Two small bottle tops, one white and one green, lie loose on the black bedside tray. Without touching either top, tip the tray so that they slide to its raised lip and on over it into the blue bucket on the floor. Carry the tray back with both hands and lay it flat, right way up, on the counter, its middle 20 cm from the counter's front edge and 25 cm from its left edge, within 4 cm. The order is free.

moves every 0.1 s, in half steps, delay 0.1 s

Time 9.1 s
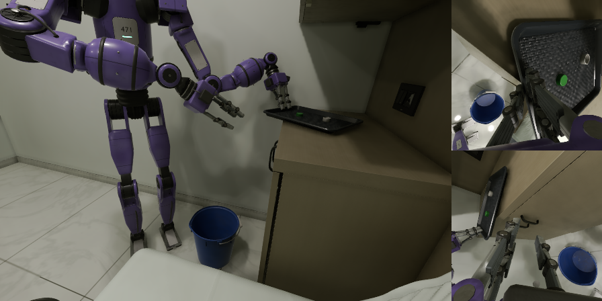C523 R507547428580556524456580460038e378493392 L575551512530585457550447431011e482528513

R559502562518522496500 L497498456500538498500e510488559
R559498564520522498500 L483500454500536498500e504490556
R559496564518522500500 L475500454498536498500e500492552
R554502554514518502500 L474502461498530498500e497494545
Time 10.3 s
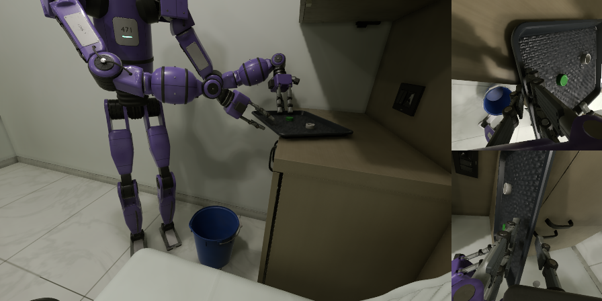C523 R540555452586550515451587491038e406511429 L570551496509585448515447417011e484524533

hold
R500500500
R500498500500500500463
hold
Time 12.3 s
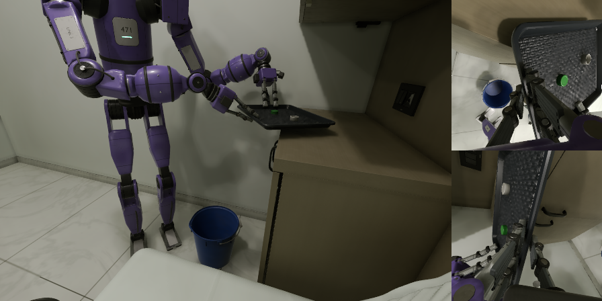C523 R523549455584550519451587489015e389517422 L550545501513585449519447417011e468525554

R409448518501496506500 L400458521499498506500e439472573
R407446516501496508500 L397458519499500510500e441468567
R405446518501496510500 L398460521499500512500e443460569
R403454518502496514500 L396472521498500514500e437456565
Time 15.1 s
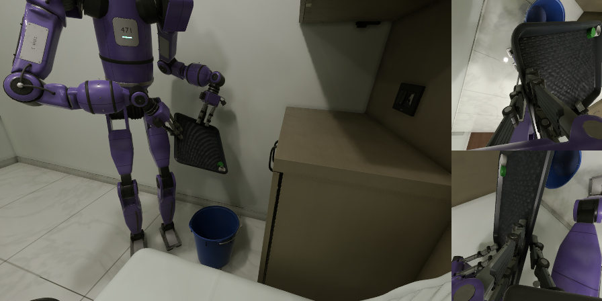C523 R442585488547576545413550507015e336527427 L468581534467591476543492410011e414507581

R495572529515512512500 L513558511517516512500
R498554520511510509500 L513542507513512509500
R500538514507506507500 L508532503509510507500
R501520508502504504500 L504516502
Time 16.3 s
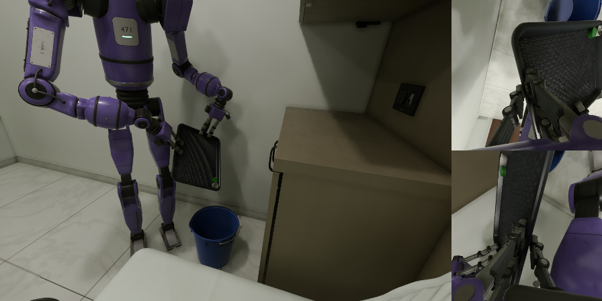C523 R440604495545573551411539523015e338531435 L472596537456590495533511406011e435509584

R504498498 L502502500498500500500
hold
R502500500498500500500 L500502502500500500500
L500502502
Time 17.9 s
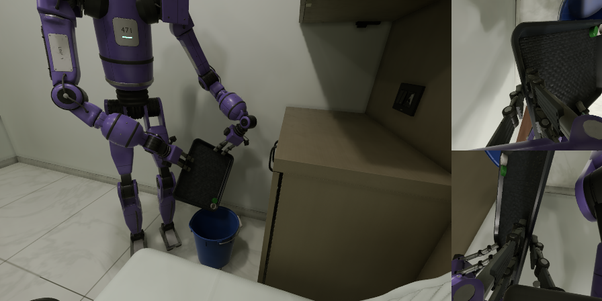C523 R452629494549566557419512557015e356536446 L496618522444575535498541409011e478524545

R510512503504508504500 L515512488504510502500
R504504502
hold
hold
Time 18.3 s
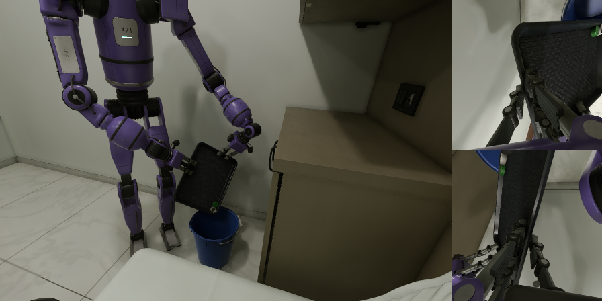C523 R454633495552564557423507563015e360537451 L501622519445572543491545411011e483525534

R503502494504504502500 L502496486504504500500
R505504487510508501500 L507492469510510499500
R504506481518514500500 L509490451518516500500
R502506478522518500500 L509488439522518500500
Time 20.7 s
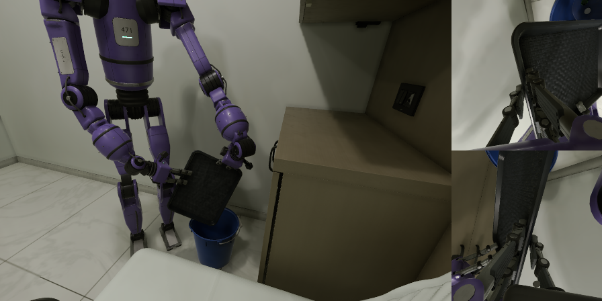C523 R452634468572551546446502584015e354537452 L502617475469568567469560426011e484524491

R498480422464494498500 L490490459462492500500
R494462424465494494500 L484472460464492498500
R492450426465492492500 L480458462463492496500
R490438429465492490500 L476444464463492494500
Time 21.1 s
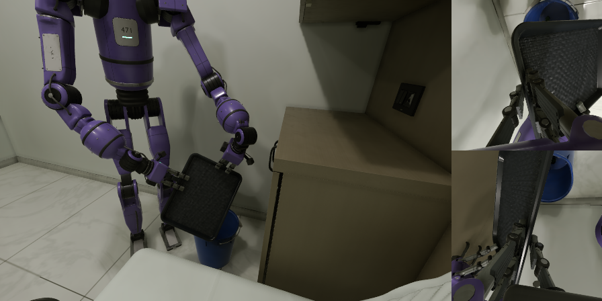C523 R451630453571561535442522578015e346535443 L500615467467582547474540412011e484527504

R491426433466492488500 L474434467465492492500e470514580
R489416437468492485500e437470457 L472424469465492490500e466512572
R490408441468492483500e437474473 L473416471467492490500e467508568
R492402447470492483500e438476485 L475410475467494490500e470504560
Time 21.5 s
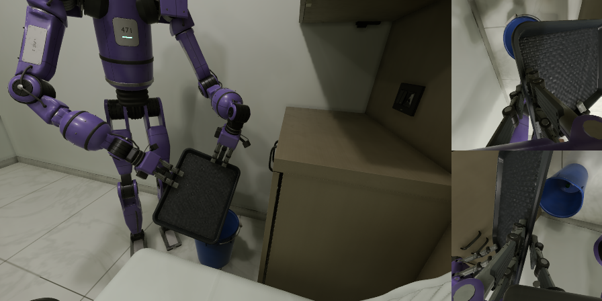C523 R448615438573564523439546565015e333529430 L495601459472594520483516403011e478530523

R495398450472492483500e443478492 L477406476469494489500e471502551
R497394454472492483500e447478496 L482404478468496487500e475500545
R500394460472494483500e453480497 L484406480471496489500e478500539
R504392463472494483500e461482496 L490406483471498489500e481498532
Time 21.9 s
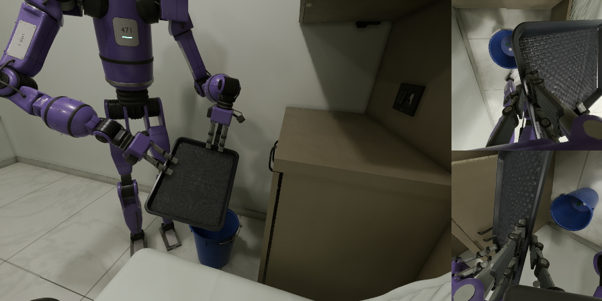C523 R446594427578561513441565547015e321524429 L490580454481598496490494401011e471531535

R510392465472494483500 L496406484471498489500e485498528
R517390468474494483500 L502408484473498489500e488498521
R521392470474492485500 L506410485473498489500e494496517
R531392469474492485500 L516412484473496489500e499496512
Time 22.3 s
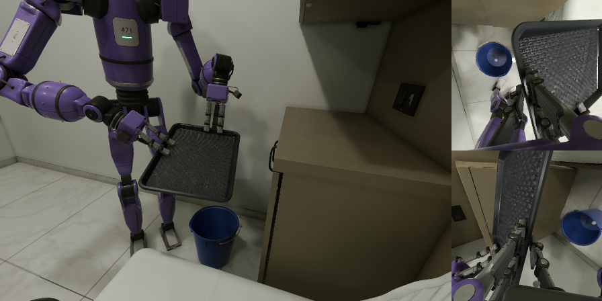C523 R447571419583555504446579530015e314521429 L489560451491596474493473404011e467530541

R541398471476492486500 L527418485475496489500e505496508
R559408471479490488500 L543428487477496490500e510496503
R575420472481488490500 L559440488479494492500
R592442474485488494500 L573460488483492494500
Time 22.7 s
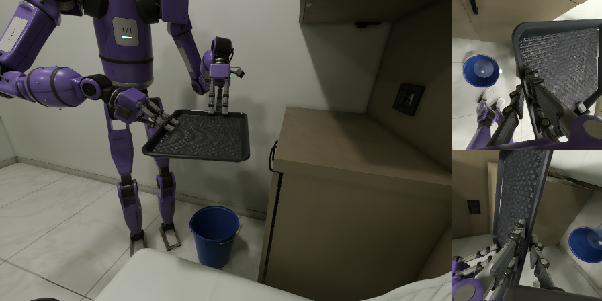C523 R456550413587549499451587511015e318520423 L495542448499590456495456410011e468530542

R602462477489486495500 L584480491487492495500
R611482482494486499500 L590498492492490499500e525494487
R611496486496488500500 L592512496496492500500e524496483
R612510490498490502500 L594522496498492500500e529492485
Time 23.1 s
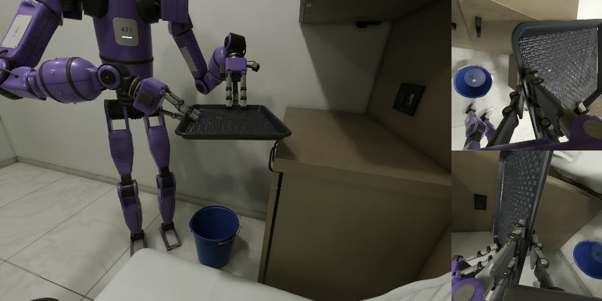C523 R476542407588548503452588499015e338518410 L512537446504585448502448415011e473528540

R610518492500490502500 L594530498498492500500e531490485
R610524498500492502500 L595534502498494500500e531490485
R607528503500494502500 L593536504500496498500e531488485
R597526504500496500500 L585532505500498496500e531486485
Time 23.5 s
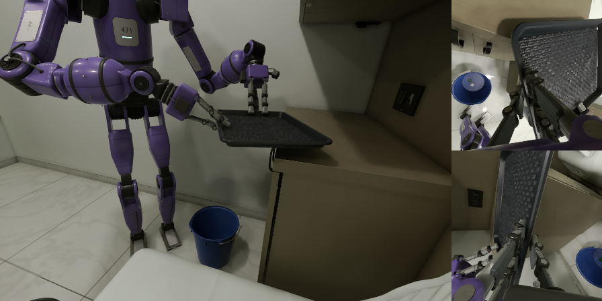C523 R500546405586550509450586494014e363513404 L533543447505585447510447416011e480526537

R585524505500496498500 L575528504500498496500e527488487
R569522507 L561526505e523490489
R557516506 L551520503500500496500
R543510505 L538514502
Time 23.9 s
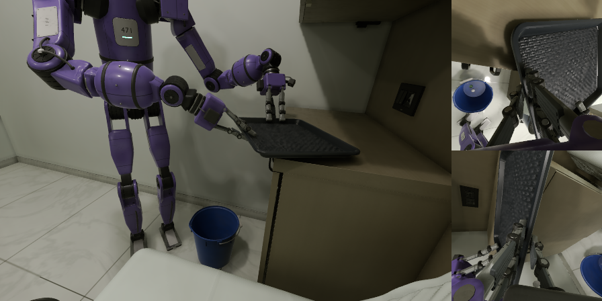C523 R518553405586550511450586492014e382508405 L550550448506585447513447416011e486524534

R531508505 L526510501
R517504504502500500500 L512508501502502496500
R508500503
hold
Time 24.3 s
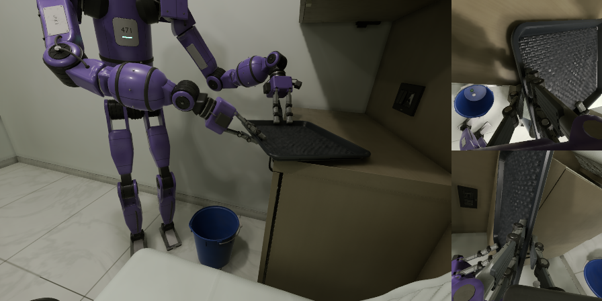C523 R524555405586550511451587492014e389506407 L556552448507585447513447416011e489522533

hold
R504498504502500500523
hold
hold
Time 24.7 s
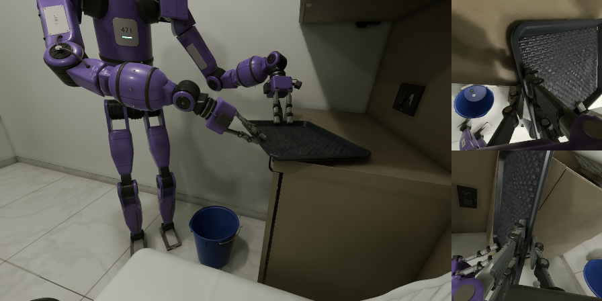C523 R525555405586550511451587492014e390506407 L556552449508585447513447416011e489522533

R502496502
hold
hold
hold
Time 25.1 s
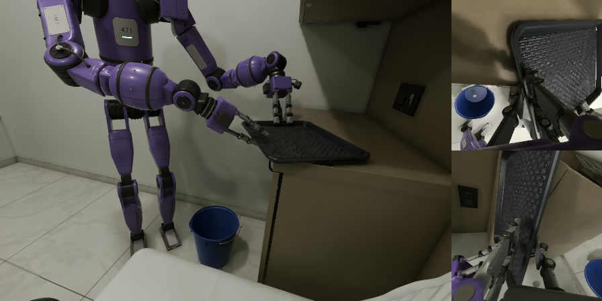C523 R525554406586550512451587492037e390506407 L556552448508585448512447416011e488522533

L502502500
R496500498
R482490498
R463480494
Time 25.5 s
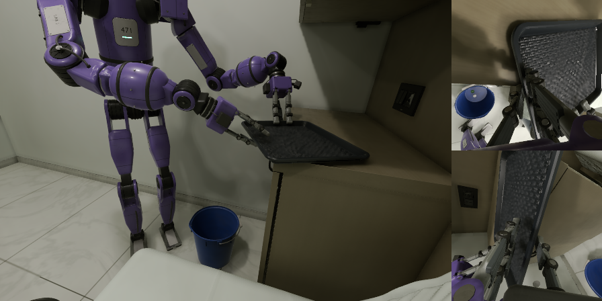C523 R525554406586550512451587492038e390506407 L556552448508585448512447416011e489522533

R445468490
R435462491 L502502502500498502500
R445470494 L508500515500492502500
R465480494500498500500 L518500534500484502500
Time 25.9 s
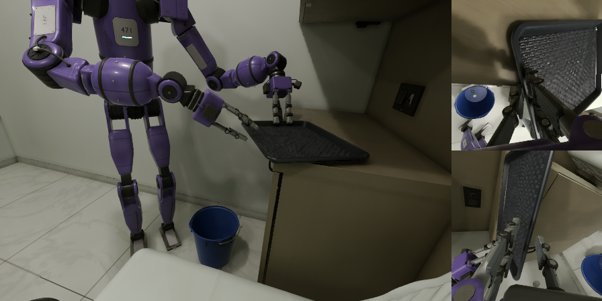C523 R514548404586550511451587492038e377508402 L556552448508585448512447416011e489522533

R485490496 L528498553500476500500
R498496498502496500500 L531496563500470500500e480506522
R502502498 L534496569500466502500e478508520
L531498567500466500500e478506520
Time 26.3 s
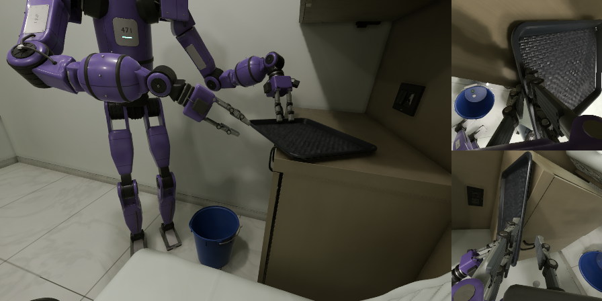C523 R509545403586550513451587492038e372507400 L561552459517585450526447419011e485523537

R500502498502498500500 L531500567500466500500
R502500498 L534500569500466500500
R502502496500498500500 L533500567498466500500
L533500565500468500500
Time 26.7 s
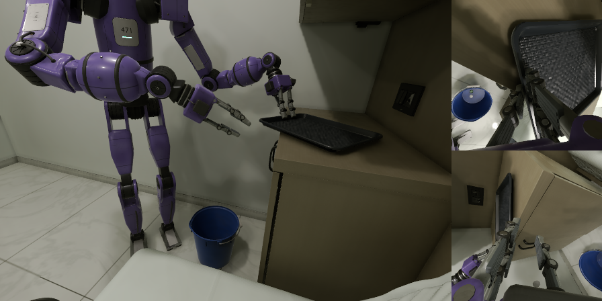C523 R509545402586550515451587492038e373506399 L568551474529585456546447429011e481524542

R500500496502498500500 L533500563500468500500e492502503
R502502498 L533500563500466500500e494504499
R502502498 L533500561500466500500e496502498
R502502500500498500500 L533500559498468500500
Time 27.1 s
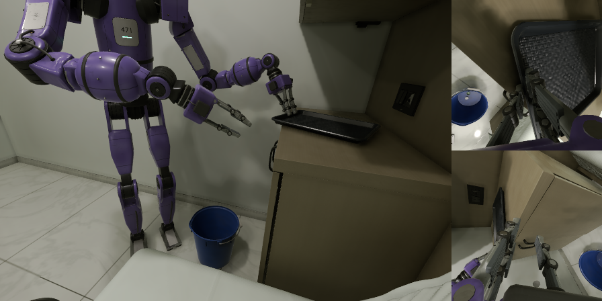C523 R510545402585549516451587492038e374505398 L575552488540585465563447443011e478525544

R502498498500498498500 L528500551498472500500
R500502498 L523504542500476502500
L517504530500482502500
L514504521500488502500
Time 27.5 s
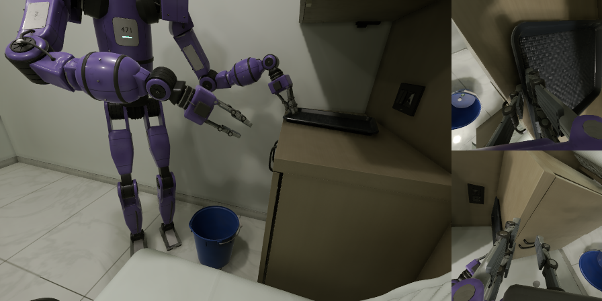C523 R510546401586549517452587492038e374504398 L581552499547585474573447458011e478525544

L507504511500494500500
L502504504
hold
hold
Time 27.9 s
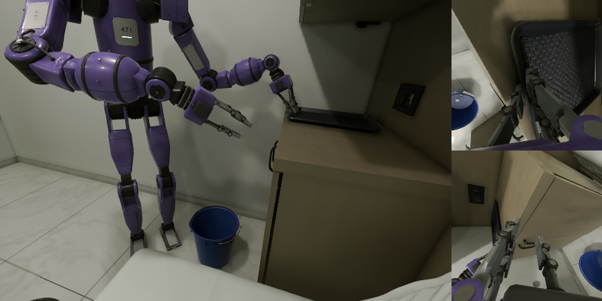C523 R510546401586549517452587492038e374504398 L583552502548585476575447462011e478524544

L500500500
hold
hold
hold
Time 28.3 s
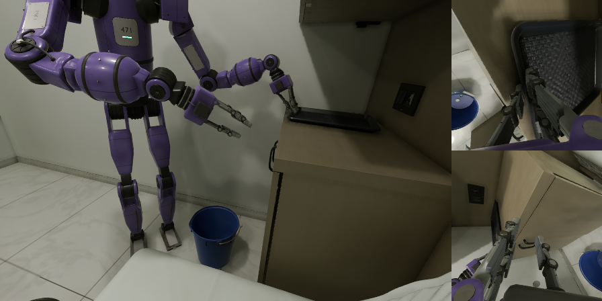C523 R510546401586549517452587492038e374504398 L583552502548585476575447462011e478524544

L500500500500500500512
hold
hold
hold
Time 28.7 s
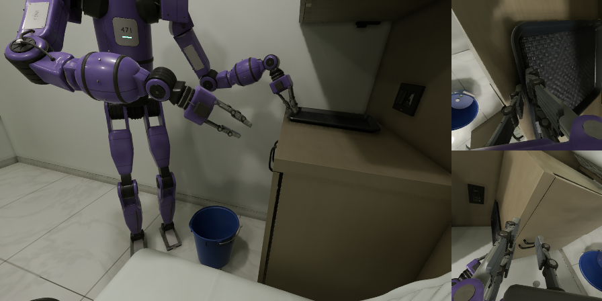C523 R510546401586549517452587492038e374504398 L583552502548585476575447462012e478524544

hold
hold
L496496500
L488484505500498502500
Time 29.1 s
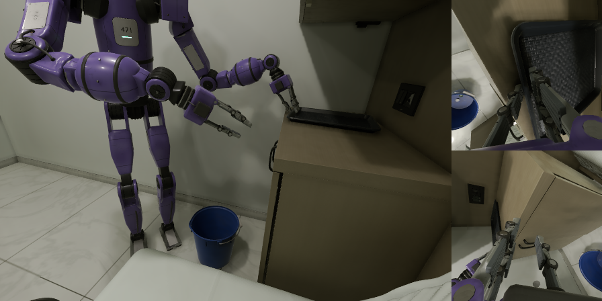C523 R510546401586549517452587492038e374504398 L583552502548585476575447462022e478524544

L477462511500498502535
L464432518
L454418523e493492529
L454418523e495490525
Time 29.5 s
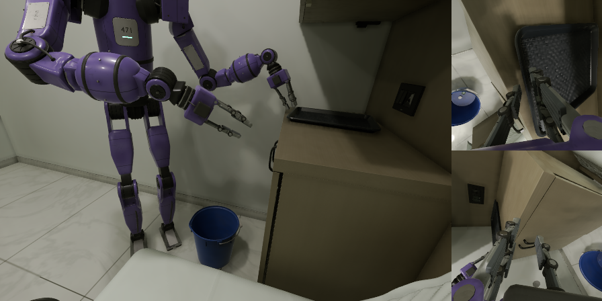C523 R510546401586549517452587492038e374504398 L578543504548585477576447463023e477524548

L464436518e500490520
L483466508
hold
hold
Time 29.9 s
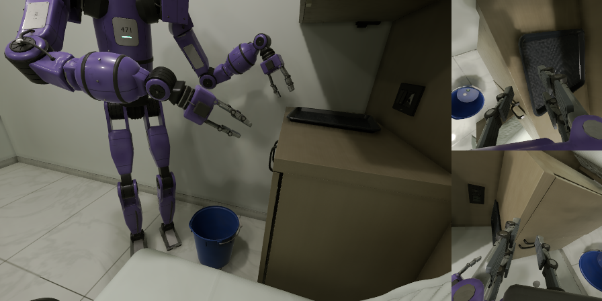C523 R510546401586549517452587492038e374504399 L571530508548585477576447462058e476522552

hold
hold
hold
hold
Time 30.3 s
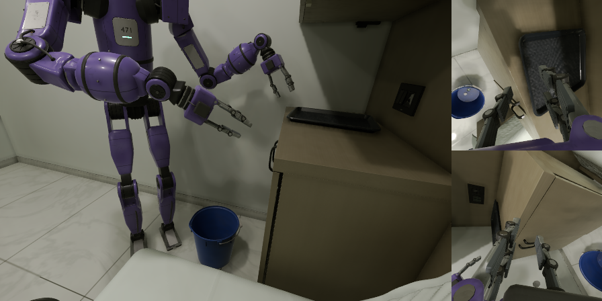C523 R510546401586549517452587492038e374504398 L571530508547585477576447462058e477522552

hold
hold
hold
hold
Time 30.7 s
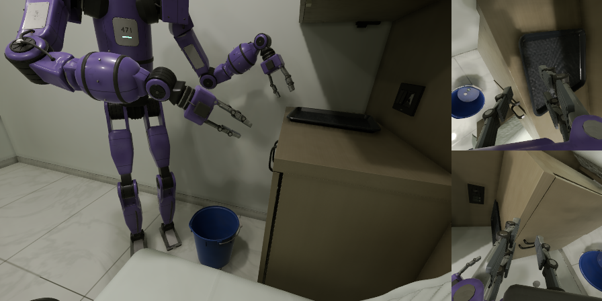C523 R510546401586549517452587492038e374504398 L571530508547585477576447462058e477522552

hold
hold
hold
hold
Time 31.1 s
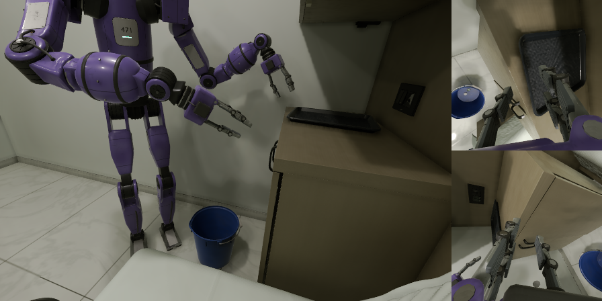C523 R510546401586549517452587492038e374504398 L571530508547585477576447462058e477522552

hold
hold
hold
hold
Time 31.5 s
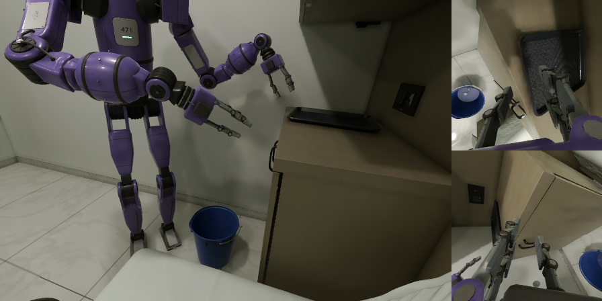C523 R510546401586549517452587492038e374504398 L571530508547585477576447462058e477522552

done
